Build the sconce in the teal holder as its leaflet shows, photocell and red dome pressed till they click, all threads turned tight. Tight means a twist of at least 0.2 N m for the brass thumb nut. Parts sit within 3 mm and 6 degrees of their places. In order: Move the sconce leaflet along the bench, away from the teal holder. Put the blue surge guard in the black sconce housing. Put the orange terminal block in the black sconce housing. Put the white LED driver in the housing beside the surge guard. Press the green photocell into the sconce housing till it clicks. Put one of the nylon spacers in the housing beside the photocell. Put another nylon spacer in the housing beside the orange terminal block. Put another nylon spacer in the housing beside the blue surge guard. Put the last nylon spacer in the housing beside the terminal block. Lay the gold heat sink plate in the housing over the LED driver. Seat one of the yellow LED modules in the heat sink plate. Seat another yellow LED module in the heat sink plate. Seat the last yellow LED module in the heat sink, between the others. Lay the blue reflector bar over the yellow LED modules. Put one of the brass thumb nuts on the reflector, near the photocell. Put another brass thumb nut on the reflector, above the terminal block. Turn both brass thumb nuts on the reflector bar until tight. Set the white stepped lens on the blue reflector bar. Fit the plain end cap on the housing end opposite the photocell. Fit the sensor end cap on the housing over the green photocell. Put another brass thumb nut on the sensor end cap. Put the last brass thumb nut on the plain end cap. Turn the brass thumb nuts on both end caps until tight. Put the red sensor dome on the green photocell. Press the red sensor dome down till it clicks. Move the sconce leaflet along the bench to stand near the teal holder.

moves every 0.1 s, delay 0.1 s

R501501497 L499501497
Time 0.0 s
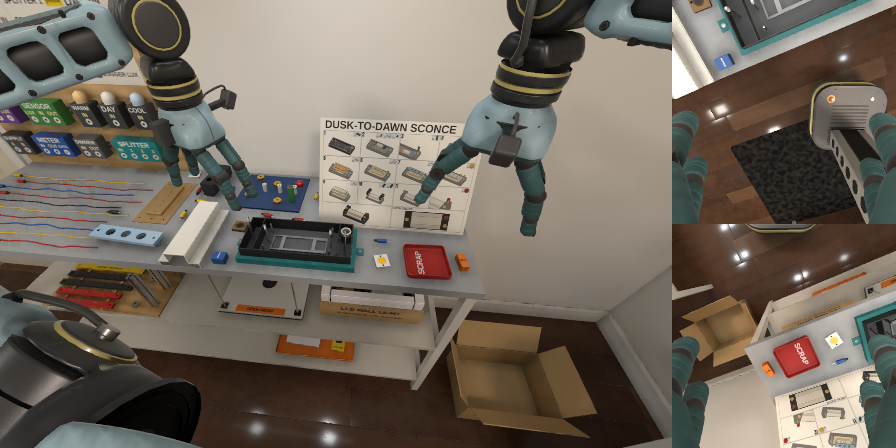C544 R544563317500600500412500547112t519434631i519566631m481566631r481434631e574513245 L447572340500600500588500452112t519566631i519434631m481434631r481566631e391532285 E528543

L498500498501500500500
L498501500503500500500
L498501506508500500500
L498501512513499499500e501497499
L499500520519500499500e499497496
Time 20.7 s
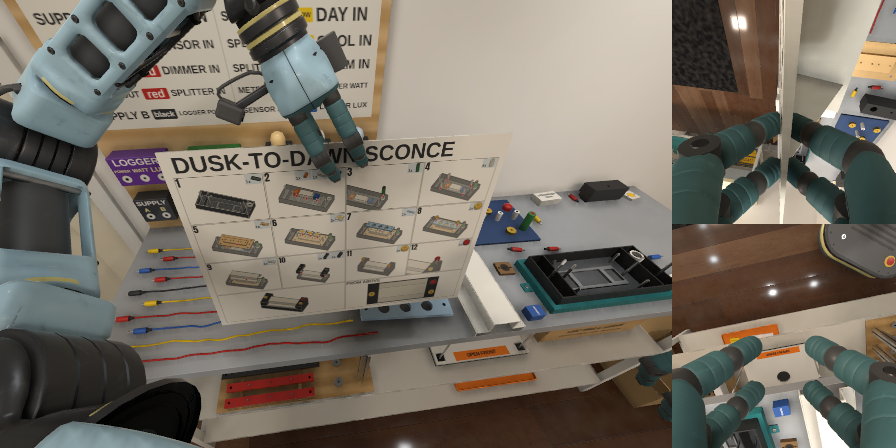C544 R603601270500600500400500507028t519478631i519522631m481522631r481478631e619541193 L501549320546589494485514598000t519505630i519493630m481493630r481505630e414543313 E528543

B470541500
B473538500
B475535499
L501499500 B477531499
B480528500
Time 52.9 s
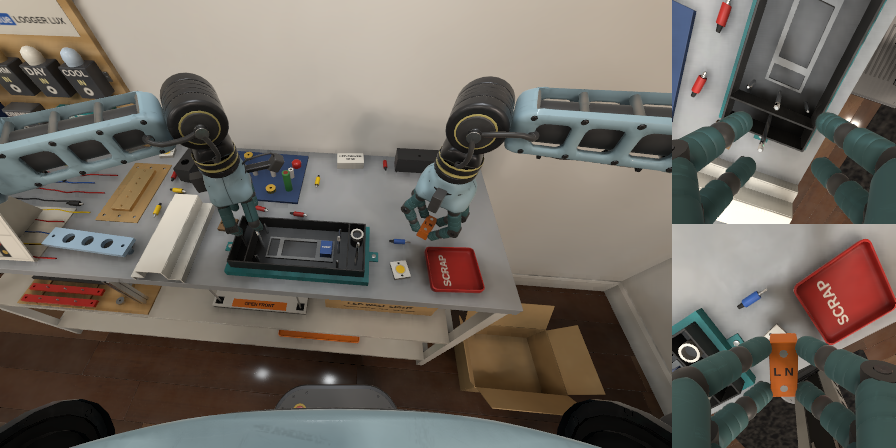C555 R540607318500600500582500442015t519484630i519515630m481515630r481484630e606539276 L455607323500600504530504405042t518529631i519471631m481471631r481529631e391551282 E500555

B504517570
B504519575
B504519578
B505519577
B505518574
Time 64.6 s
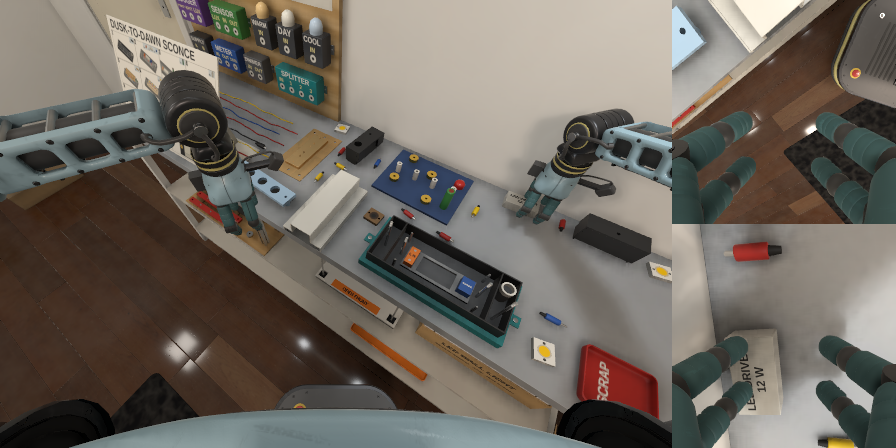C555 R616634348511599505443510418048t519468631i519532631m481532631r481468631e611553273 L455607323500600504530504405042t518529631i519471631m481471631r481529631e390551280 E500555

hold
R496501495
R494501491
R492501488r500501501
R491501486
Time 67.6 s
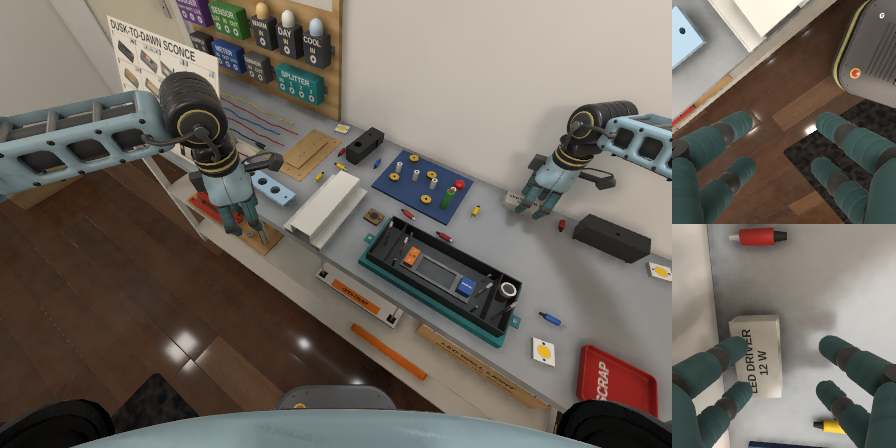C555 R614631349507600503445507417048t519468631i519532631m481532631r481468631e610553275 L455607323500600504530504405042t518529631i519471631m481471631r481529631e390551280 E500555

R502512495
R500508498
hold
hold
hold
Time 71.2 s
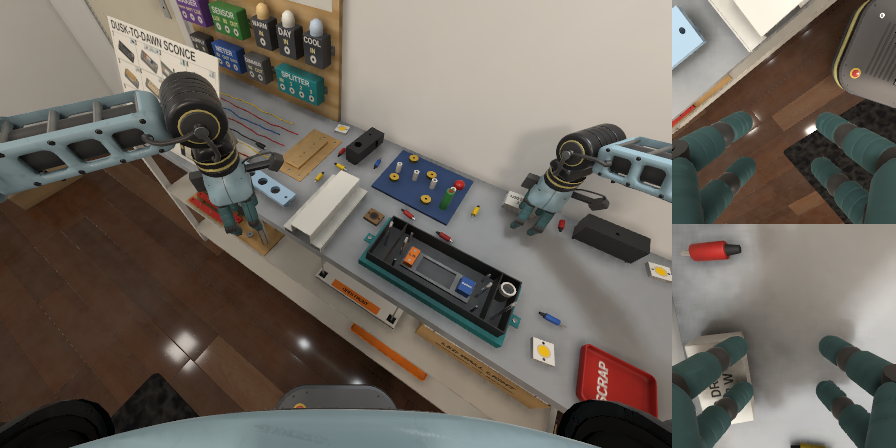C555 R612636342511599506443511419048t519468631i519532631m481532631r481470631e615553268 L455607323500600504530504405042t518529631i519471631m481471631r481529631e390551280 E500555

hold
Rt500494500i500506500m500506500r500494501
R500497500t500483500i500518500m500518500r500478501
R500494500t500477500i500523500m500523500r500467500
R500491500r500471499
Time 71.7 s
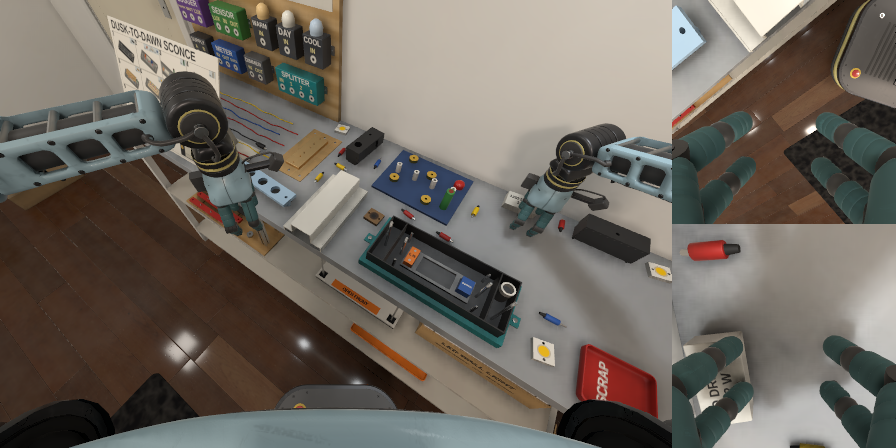C555 R612636342511599506443511418061t519461631i519538631m481538631r481465631e615553268 L455607323500600504530504405042t518529631i519471631m481471631r481529631e390551280 E500555

R500489500r500488499
R500489502499499501500r500499500
R500491506499498502500i500502500r500504500
R501495509498498503500
R501498511498497504500
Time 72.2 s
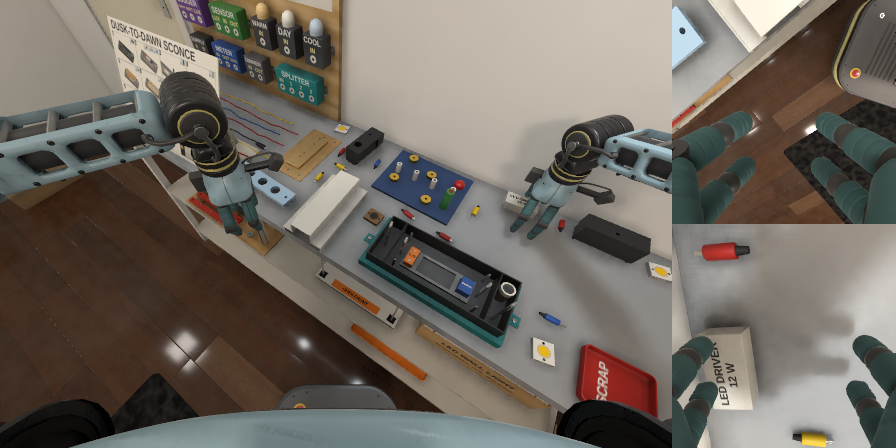C555 R612632343510599505444510418095t519444631i519555631m481555631r481442631e615552269 L455607323500600504530504405042t518529631i519471631m481471631r481529631e390551280 E500555

R502500511498497504500
R501499511498497504500
R501500511498497504500
R501499510498497504500
R501500509498498503500
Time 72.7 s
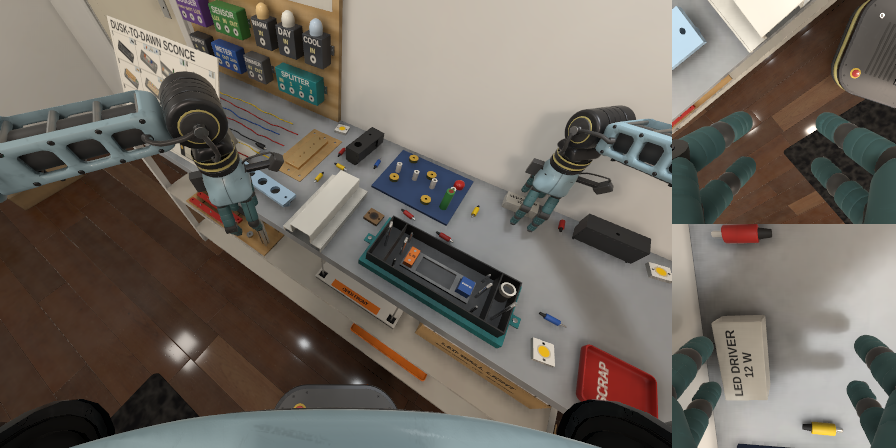C555 R612632348504600501447503415096t519444631i519556631m481556631r481444631e610553274 L455607323500600504530504405042t518529631i519471631m481471631r481529631e390551280 E500555

R500500507499498502500
R500499504
hold
R500499499500500500500
hold
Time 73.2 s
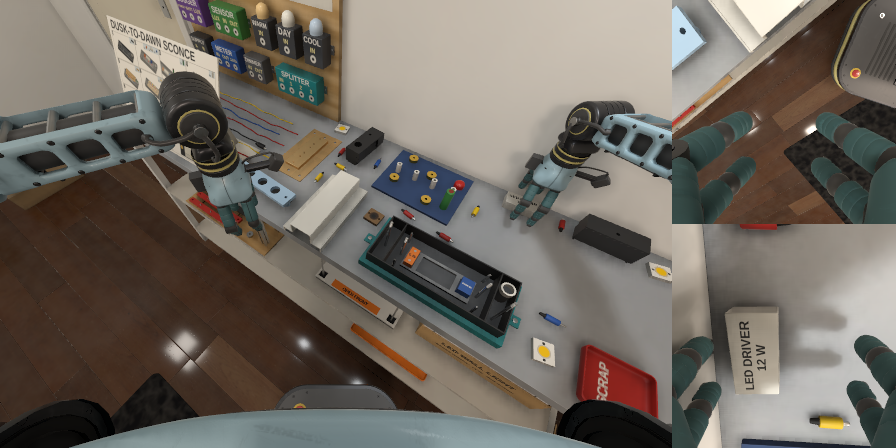C555 R613632351500600499449500414096t519444631i519556631m481556631r481444631e607555278 L455607323500600504530504405042t518529631i519471631m481471631r481529631e390551280 E500555

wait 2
R499504499501500500500
R499509499
R500513499
R500514499
R500513499
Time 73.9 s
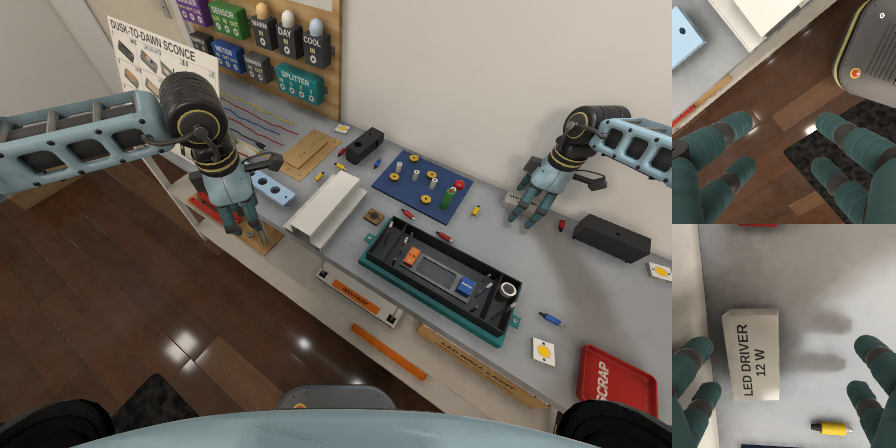C555 R613635351500600500449500414096t519444631i519556631m481556631r481444631e607556278 L455607323500600504530504405042t518529631i519471631m481471631r481529631e390551280 E500555

R499511499
R499507499
R499503498
R498500496
R496499493
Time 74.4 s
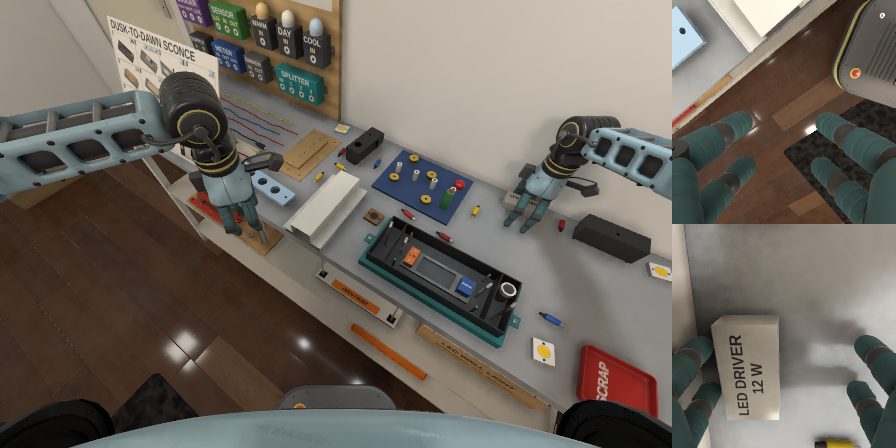C555 R613640351500600500449500414096t519444631i519556631m481556631r481444631e606558279 L455607323500600504530504405042t518529631i519471631m481471631r481529631e390551280 E500555

R495499492
R494499491
R494499490
R494499490
R494499490
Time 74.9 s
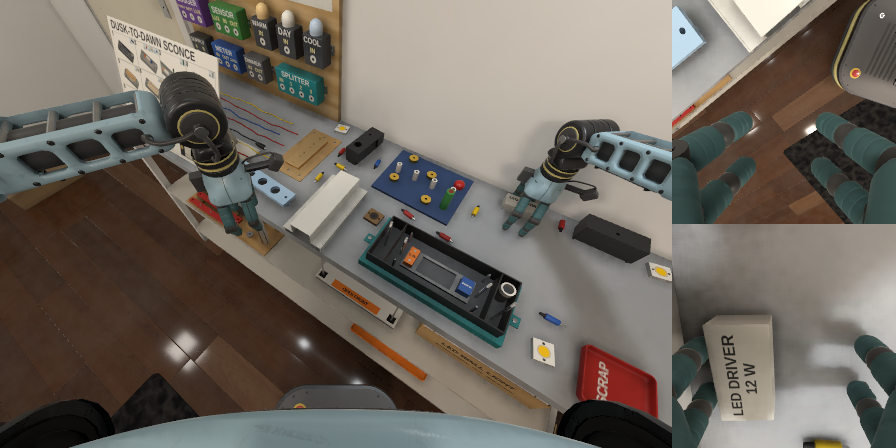C555 R611640349500600500449500414096t519444631i519556631m481556631r481444631e608557276 L455607323500600504530504405042t518529631i519471631m481471631r481529631e390551280 E500555

R495499491
R496499493
hold
R499499498
hold
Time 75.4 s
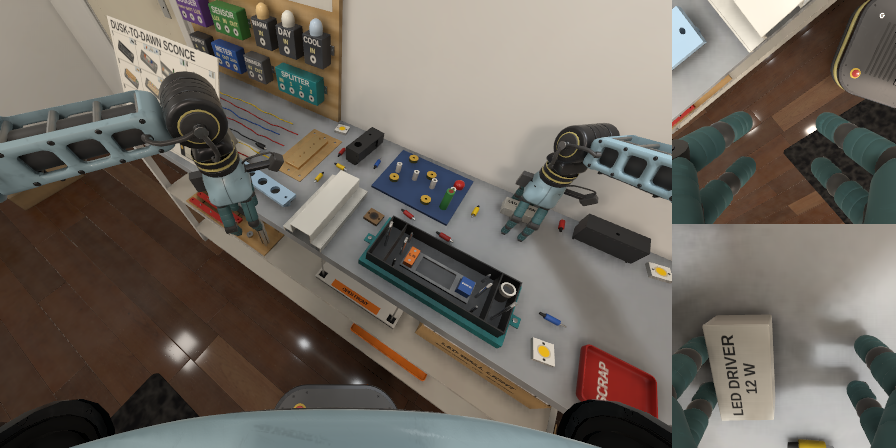C555 R609640346500600500449500414096t519444631i519556631m481556631r481444631e611556274 L455607323500600504530504405042t518529631i519471631m481471631r481529631e390551280 E500555

hold
R500499500t500512500i500488500m500488500r500512500
R501499502
R502498503t500511500i500489500m500488500r500512500
R502498503t500511500i500489500m500488500r500512500
R502498503t500512500i500489500m500488500r500512500
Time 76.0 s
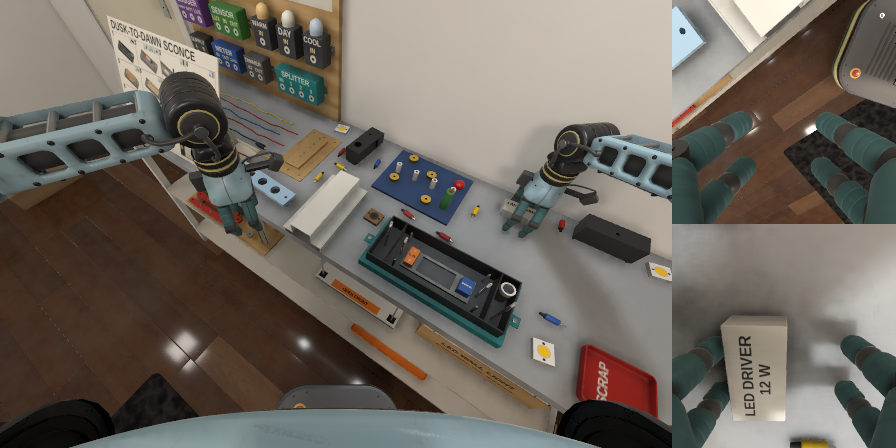C555 R610640346500600500449500414074t519455631i519546631m481545631r481455631e610556275 L455607323500600504530504405042t518529631i519471631m481471631r481529631e390551280 E500555

R502498503t500511500i500489500m500489500r500512500
R502498504t500502500i500496500m500496500r500504500
R502498504t500507498i500489498m500489498r500511498
R502499503t500502500i500498500m500498500r500502500
R502499503t500506499i500492499m500492499r500508499
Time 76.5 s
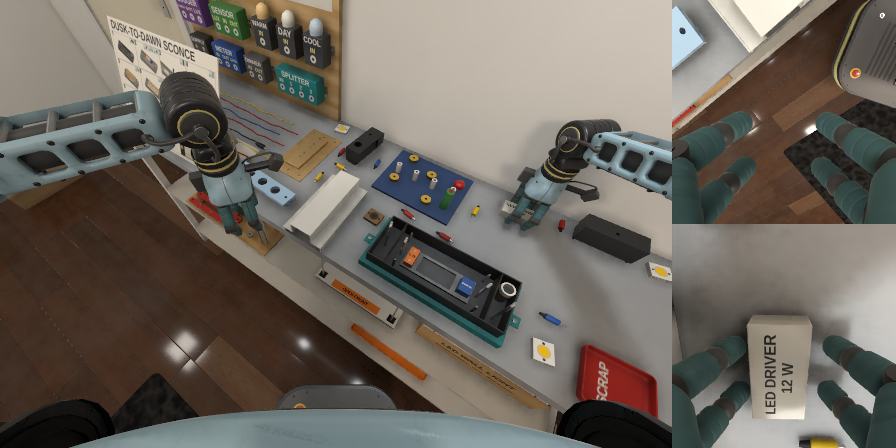C555 R611639348500600500449500414050t519467631i519533631m481532631r481468631e609557276 L455607323500600504530504405042t518529631i519471631m481471631r481529631e390551280 E500555

R502499503t500499501i500500501m500502501r500499501
R502498504i500501500
R502498503
R502498503501499500500i500501500
R502499503r500499500
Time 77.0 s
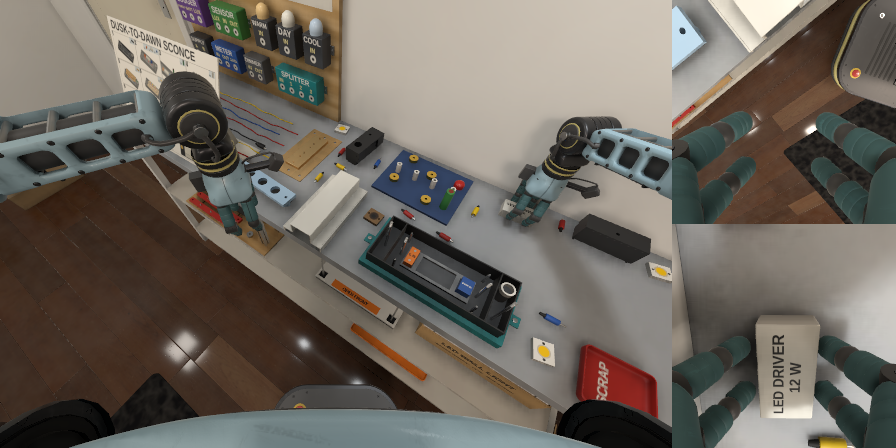C555 R612639350500600500449500414045t519469631i519530631m481530631r481470631e607558278 L455607323500600504530504405042t518529631i519471631m481471631r481529631e390551280 E500555

R502499503
R501499502
hold
hold
hold
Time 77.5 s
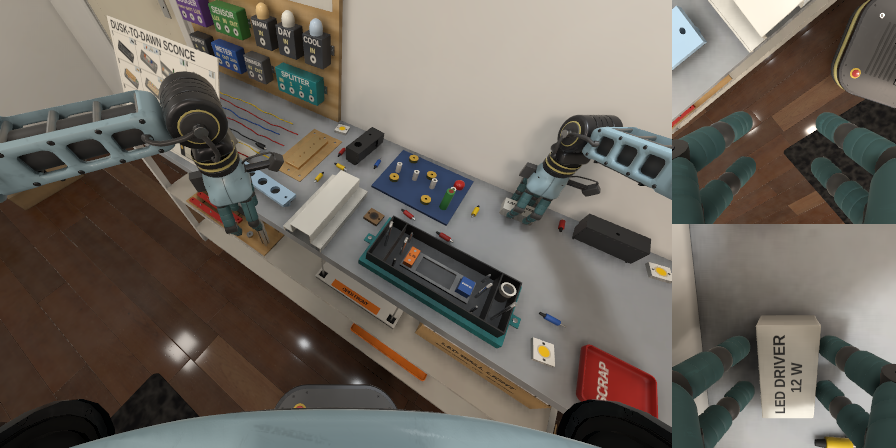C555 R613639352500600500450500413046t519469631i519531631m481531631r481470631e606558279 L455607323500600504530504405042t518529631i519471631m481471631r481529631e390551280 E500555

Rt500505500i500495500m500494500r500505500
hold
Rt500506500i500495500m500494500r500505500
Rt500506500i500495500m500497500r500502500
Rt500503499i500495499m500494499r500505499
Rt500508498i500487497m500486496r500513497
Rt500512496i500480494m500479493r500520494
Rt500513495i500479493m500478492r500521493
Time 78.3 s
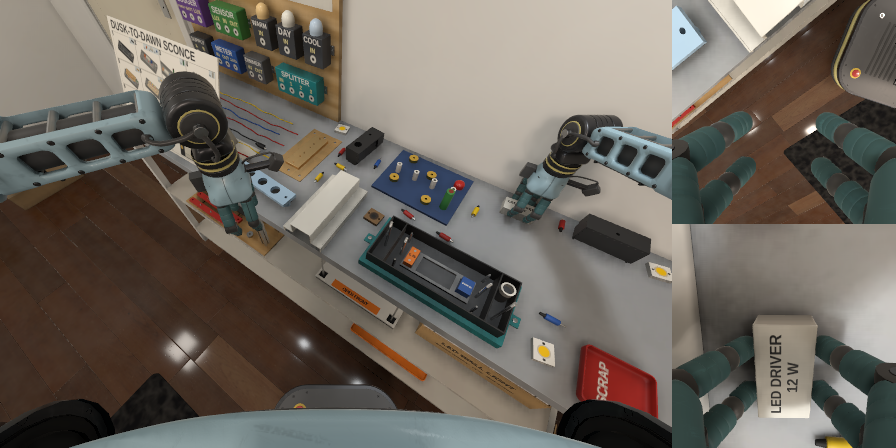C555 R613639352500600500450500414036t519475631i519526631m481526631r481474631e606558279 L455607323500600504530504405042t518529631i519471631m481471631r481529631e390551280 E500555

Rt500513496m500479493
hold
hold
R499488499
R499477498
R496463496
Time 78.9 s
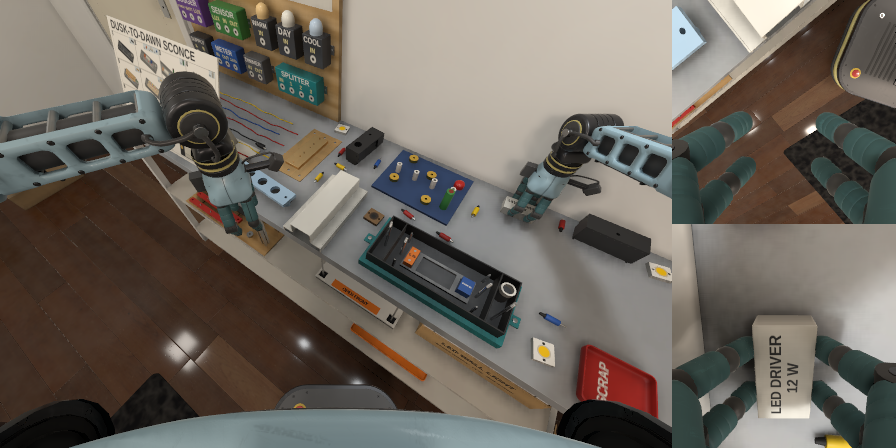C555 R613637352500600501450500414035t519475631i519526631m481525631r481475631e606558279 L455607323500600504530504405042t518529631i519471631m481471631r481529631e390551280 E500555

R490455491
R477451483500501500500e515474481
R464453475
R451463466499502501500
R443474459499502501500
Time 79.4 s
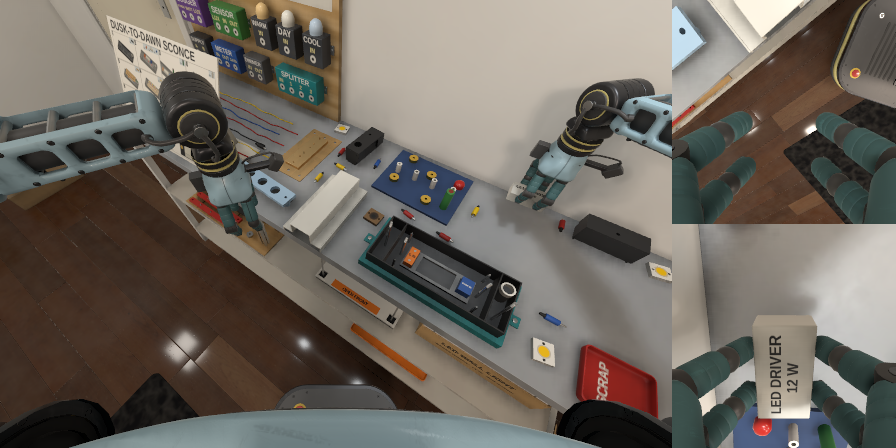C555 R605619346500600502449501414034t519475631i519526631m481525631r481475631e612549272 L455607323500600504530504405042t518529631i519471631m481471631r481529631e390551280 E500555

R439483456499503501500
R437486455499503501500
R437487455
R436488455499502501500
R436489454499502501500
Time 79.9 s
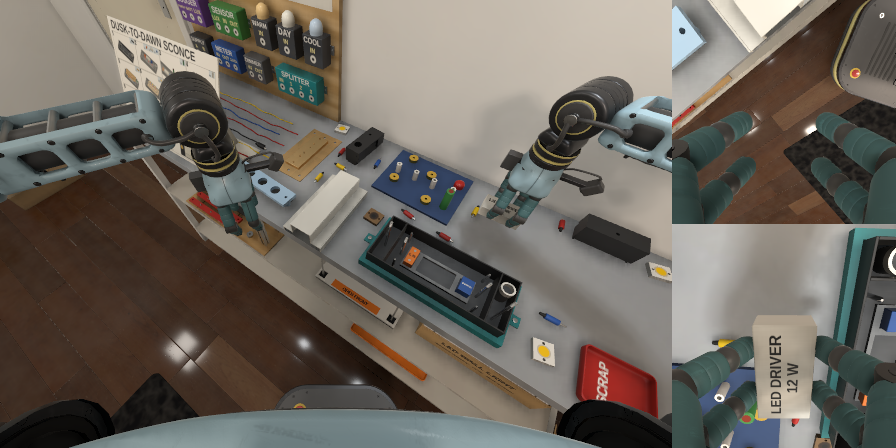C555 R580612329500600502446502416034t519475631i519526631m481525631r481475631e618546262 L455607323500600504530504405042t518529631i519471631m481471631r481529631e390551280 E500555

R437493455499503501500e495491507
R441508458e491495515
R449525463498502501500e489499520
R464542473e490507520
R479550484499501501500e489512519
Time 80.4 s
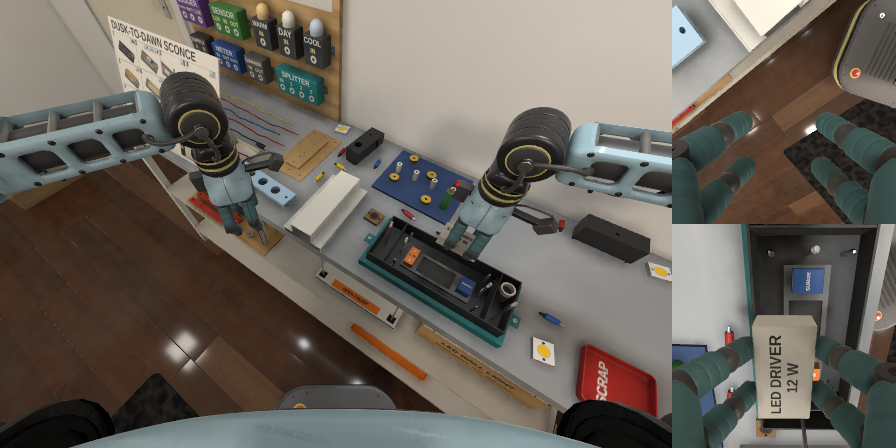C555 R555615312500600501443501418034t519475631i519526631m481525631r481475631e616545265 L455607323500600504530504405042t518529631i519471631m481471631r481529631e390551280 E500555

R491549492
R497541495
R499526497
hold
hold
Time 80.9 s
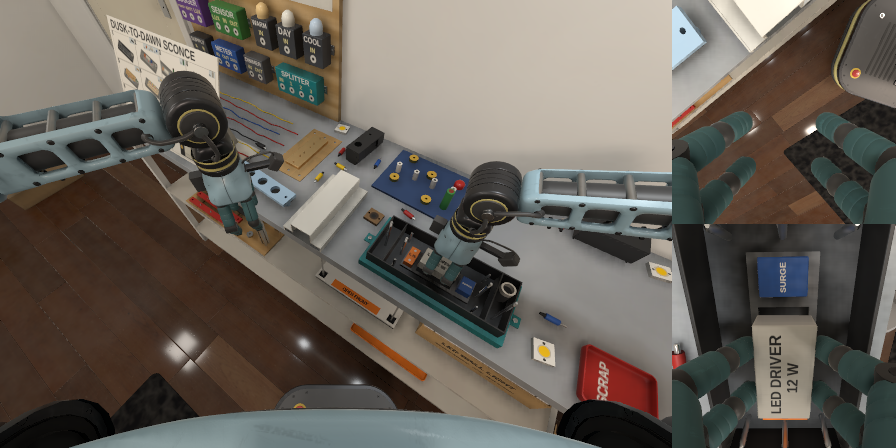C555 R552632309500600501442500418034t519475631i519526631m481525631r481475631e613549271 L455607323500600504530504405042t518529631i519471631m481471631r481529631e390551280 E500555

hold
hold
R500500499500499500500
R501502499499498500500
R501504499
R501505499
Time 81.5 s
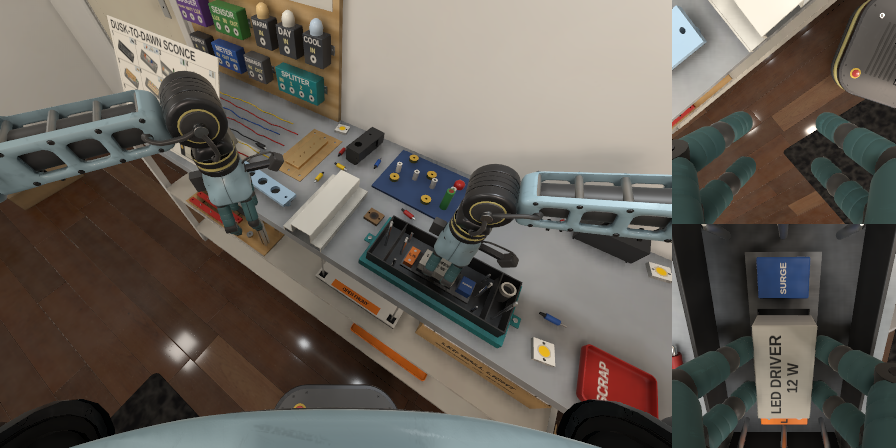C555 R552632309500600500443500418034t519475631i519526631m481525631r481475631e613549271 L455607323500600504530504405042t518529631i519471631m481471631r481529631e390551280 E500555

R500505499
R500505499
R500505499
R500505499
R500505499
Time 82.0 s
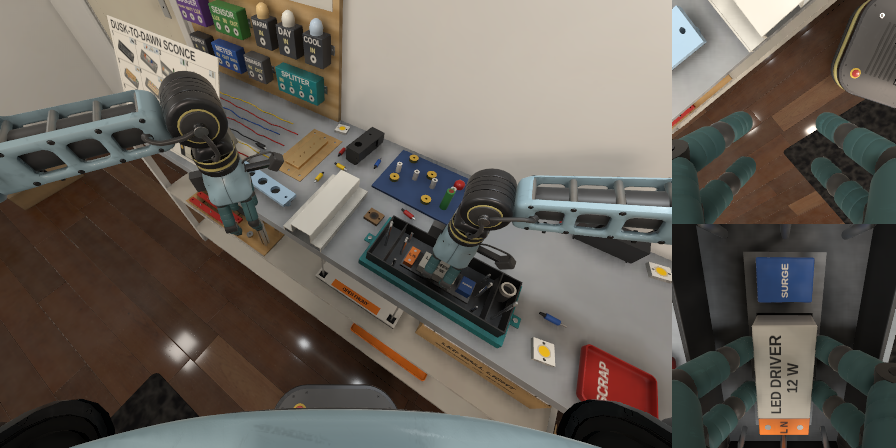C555 R552635309500600500444500417034t519475631i519526631m481525631r481475631e613550272 L455607323500600504530504405042t518529631i519471631m481471631r481529631e390551280 E500555

R500505498
R500504498
hold
R500501499
R500499499
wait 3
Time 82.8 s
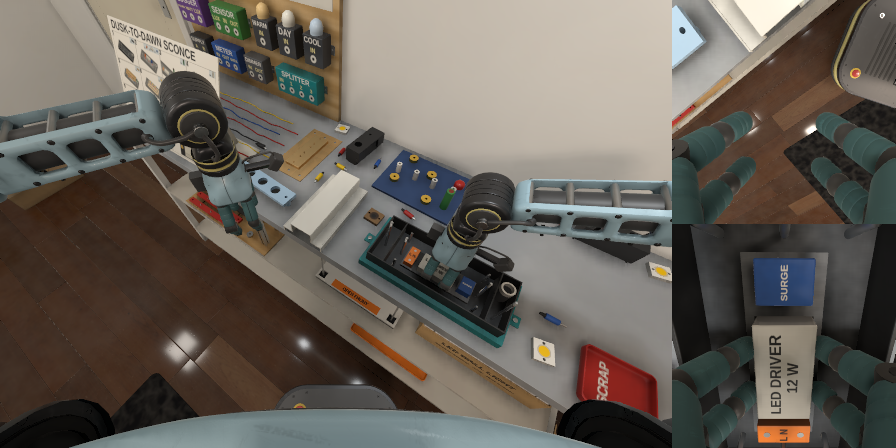C555 R552636309499600500444500417034t519475631i519526631m481525631r481475631e612551272 L455607323500600504530504405042t518529631i519471631m481471631r481529631e390551280 E500555

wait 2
Rt500508498i500486496m500485496r500514496
Rt500502499i500496499m500496499r500504499
Rt500499500i500501500m500501500r500499500
Rt500497500i500503500m500503500r500497500
Rt500495500i500505500m500506500r500495500
Rt500494500i500506500m500506500r500495500
Rt500496500i500503500m500504500
Rr500498500
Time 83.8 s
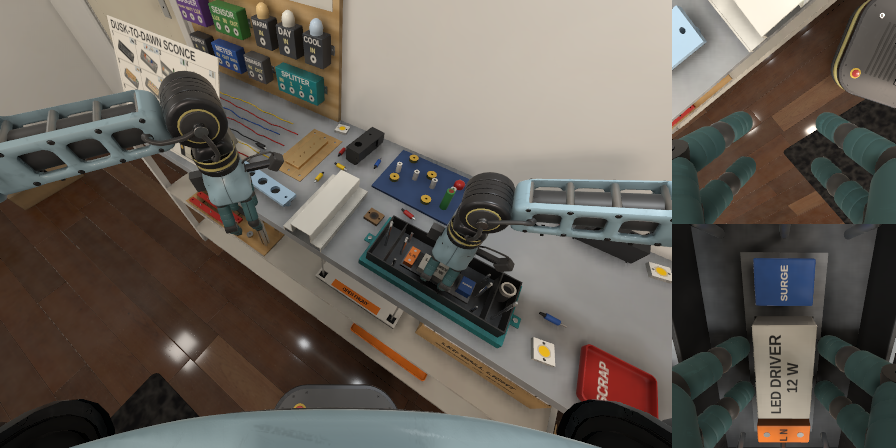C555 R552636309500600500444500417047t519469631i519532631m481531631r481469631e612551272 L455607323500600504530504405042t518529631i519471631m481471631r481529631e390551280 E500555

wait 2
R500498499
R500488499
R500476501500499500500
R501462507500497499500
R503454516500495499500
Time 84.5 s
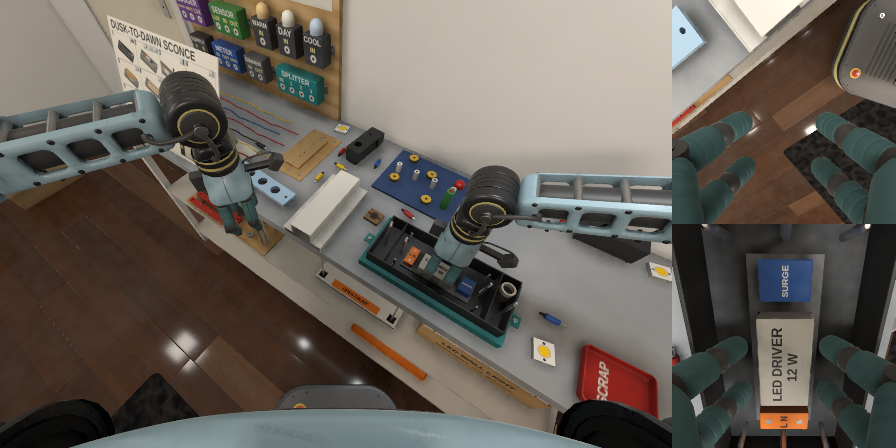C555 R552632309499600500444500417048t519468631i519532631m481532631r481468631e613550271 L455607323500600504530504405042t518529631i519471631m481471631r481529631e390551280 E500555

R506451532500490500500
R509451547500486500500
R511453558500482500500e483481518
R512454562500480499500e478482523
R512455564500480499500
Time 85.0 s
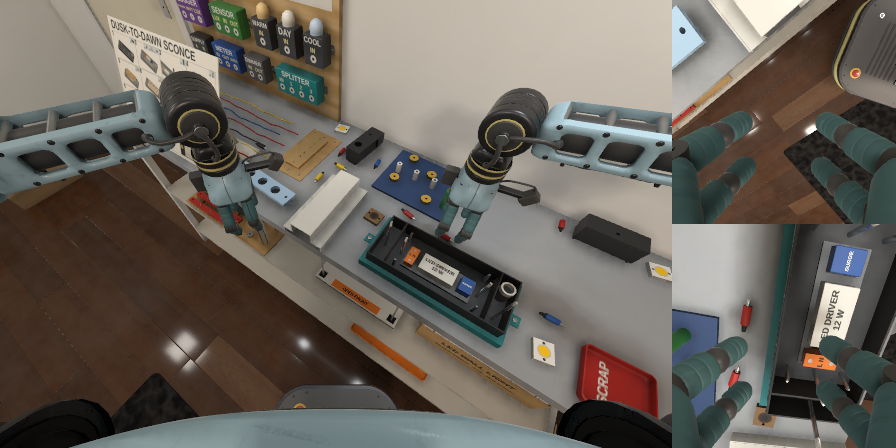C555 R556612326500600500460500408048t519468631i519532631m481532631r481468631e611544273 L455607323500600504530504405042t518529631i519471631m481471631r481529631e390551280 E500555

R512460564501480500500
R512479562501480500500
R512502557501482500500
R508529540501487499500
R505545521
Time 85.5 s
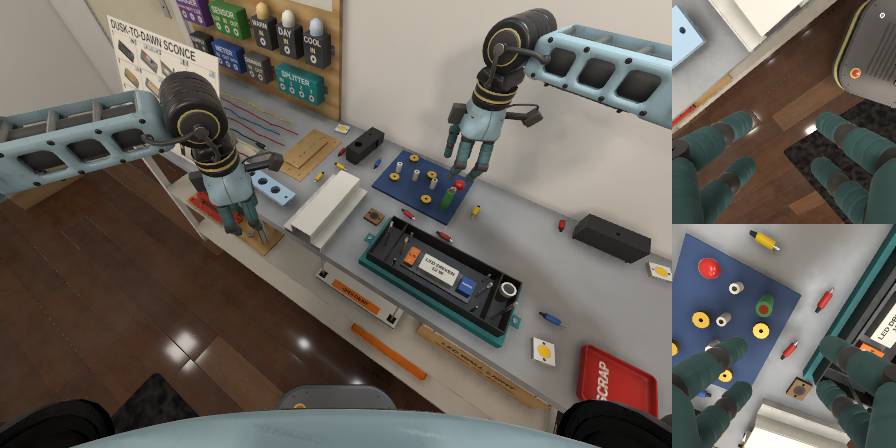C555 R561602352499600498488498401048t519468631i519532631m481532631r481468631e599541284 L455607323500600504530504405042t518529631i519471631m481471631r481529631e390551280 E500555

R502549507
R502542500
R501527498
hold
R500504499
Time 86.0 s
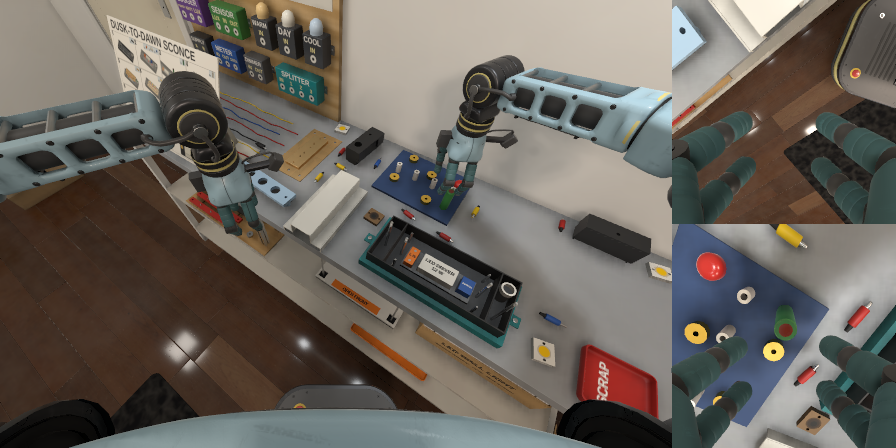C555 R562618356500600499491499400048t519468631i519532631m481532631r481468631e595548288 L455607323500600504530504405042t518529631i519471631m481471631r481529631e390551280 E500555

hold
hold
R500501499t500501500i500499500m500499500r500501500
R500506498t500510500i500495500m500495500r500505500
R500513497501500501500
R501519497t500505500i500495500m500495500r500505500
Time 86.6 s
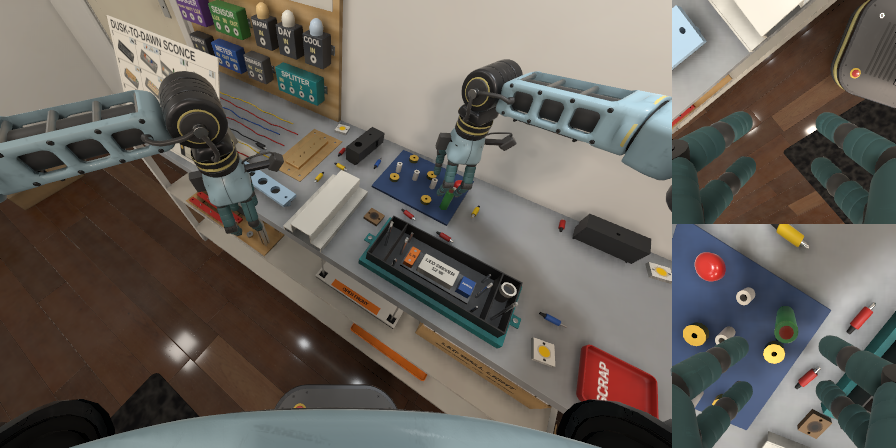C555 R562620356501600500491500400045t519470631i519531631m481531631r481469631e595549288 L455607323500600504530504405042t518529631i519471631m481471631r481529631e390551280 E500555

R501521497t500503500i500495500m500495500r500505500
R500520498t500501500i500495500m500495500r500505500
R500516499t500503500i500496499m500496499r500504499
R500510499t500507498i500490497m500490497r500510497
Rt500502500i500496499m500495499r500504499
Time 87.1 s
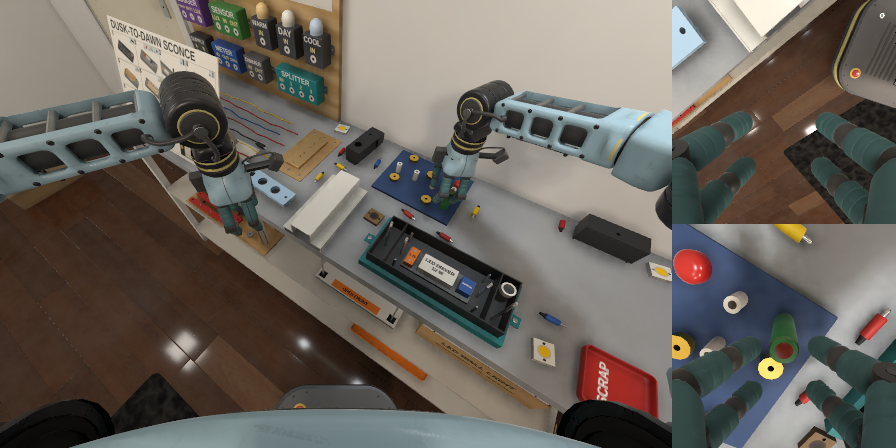C555 R562628356500600500491500400030t519478631i519524631m481524631r481476631e595552289 L455607323500600504530504405042t518529631i519471631m481471631r481529631e390551280 E500555

Rt500498501i500501501m500501501r500499501
hold
hold
Rt500510500i500490500m500490500r500510500
Rt500504499i500494499m500494499r500506499
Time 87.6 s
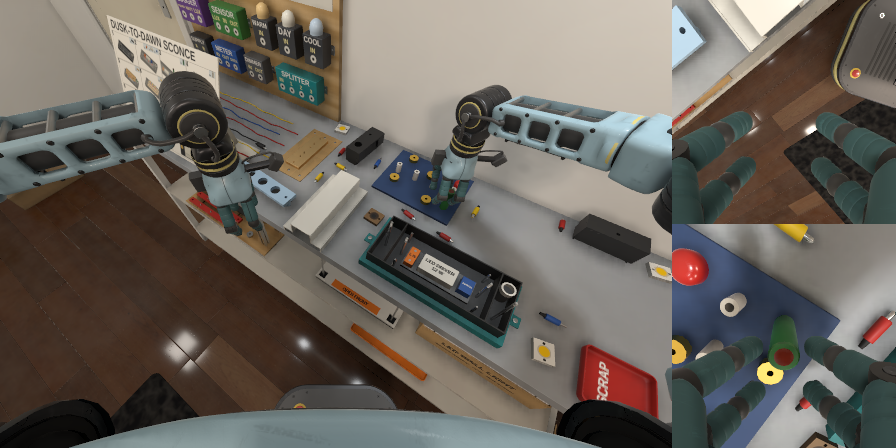C555 R562629355500600500491500400027t519478631i519522631m481522631r481478631e595553289 L455607323500600504530504405042t518529631i519471631m481471631r481529631e390551280 E500555

Rt500504500i500497500m500496500r500504500
Rm500495500r500504500
Rt500501500
Rr500504500
Rt500506498i500491497m500493497r500506497
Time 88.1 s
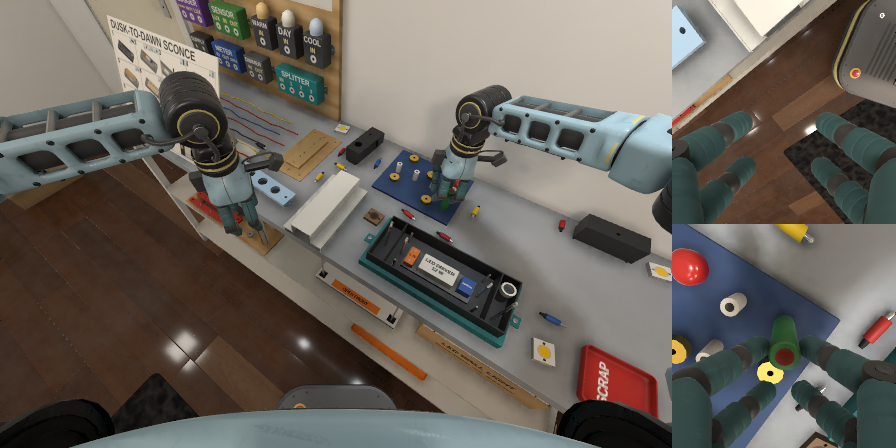C555 R562629355500600500491500400018t519483631i519518631m481512631r481487631e595553289 L455607323500600504530504405042t518529631i519471631m481471631r481529631e390551280 E500555

Rt500512495i500482493m500486493r500514493
Rt500517492i500475488m500480488r500520489
Rt500516493m500485491r500516492
Rm500486492
hold
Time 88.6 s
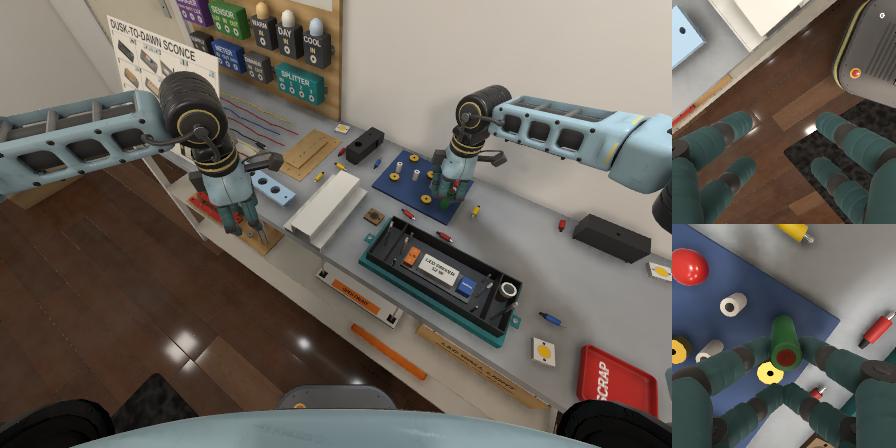C555 R562629355500600500491500400014t519486630i519516631m481505627r481494628e595553289 L455607323500600504530504405042t518529631i519471631m481471631r481529631e390551280 E500555

hold
R500490499 L490499500500483500500t500495500i500505500m500505500r500495500
R499480498500499500500e501489498 L479499500500466499500
R496469493500495500500e504483496 L470499501499453499500t500495500i500505500m500505500
R491463486500489500500 L468499500499450499500t500495500i500505500m500505500r500496500
R481462475500478500500 L468499501499449499500t500495500i500505500m500505500r500496500
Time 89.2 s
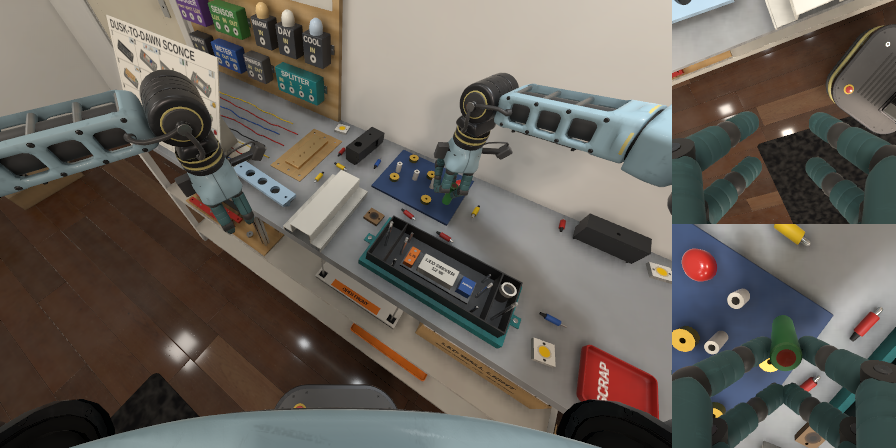C555 R561622354500600501494501400014t519486630i519516631m481505627r481494628e595550288 L449607323500600503563503422032t518524631i519476631m481476631r481524631e387551276 E500555

R474463464500467500500 L469499501500449499500t500499500i500503500m500503500r500498500
R468465456500459500500 L469499501500449500500t500495499i500509498m500509498r500491498
R466466453499457499500 L469499501499449500500t500498499i500503499m500503499r500497499
R468468455499459499500 L469499501499449500500t500493498i500509497m500509497r500491497e491499486
R471472460499463499500 L469500501499449499500t500501501i500497501m500497501r500502501e491497485
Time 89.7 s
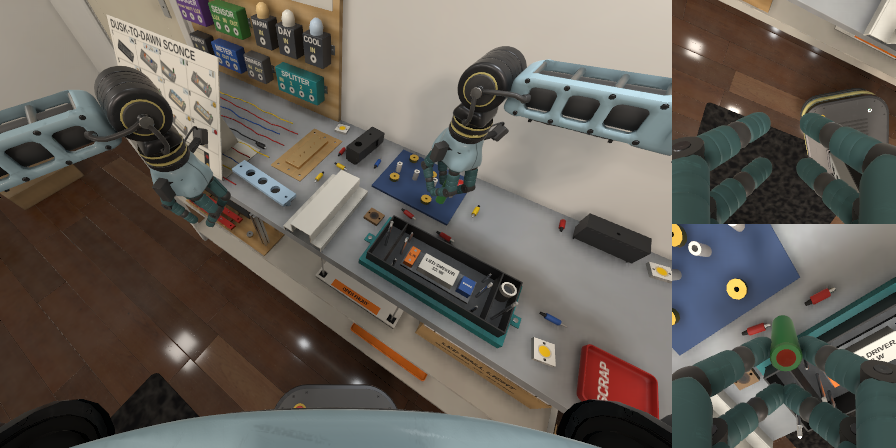C555 R550607339500600502543502410014t519486630i519516631m481505627r481494628e601542283 L435606324499600502599501487019t518518630i519483630m481484630r481517630e382552270 E500555

R475476467499469500500 L469500501500449499500
R480481473498475500500 L469499501499449500500i500495502
R488488482498484500500 L469499501499450500500
L471499501499453500500
R498498496499497501500 L480499501500467500500
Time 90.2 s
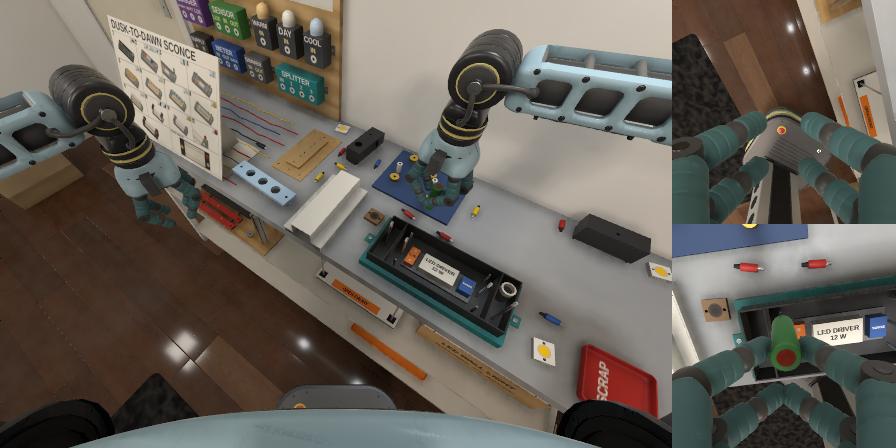C555 R541599328501600501574500432014t519486630i519516631m481505627r481494628e602539281 L422607325500600500581500558022t518519631i519481631m481481631r481519631e378552263 E500555

R500499499 L490499500
hold
R501500499500500500500
hold
hold
Rt500514495i500475488 B500501498
